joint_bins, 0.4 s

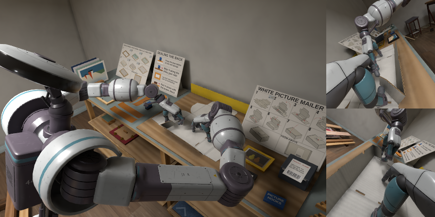R joints 85 35 -70 83 95 -63 -48, 757 -52 30, 1 2 -100, 7 100 2, 71, tips 18 -6 152, 21 117 155, 8 54 93. L joints 85 50 -75 100 94 -44 -31, 711 109 52, 7 -15 -99, -35 92 -16, 20, tips 24 -30 133, 25 -87 135, 8 -55 93. Torso joints 486. Base. Camera -42 -705 938, 52 64 -57, 73 -68 -9

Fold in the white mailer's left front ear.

128 128 128 127 128 128 127 119 129 130 129 128 128 128 128 128 128 133 152 134 148 104 146 182 43 128 128 128 128 128 128 128 128 128 128 128 128 128
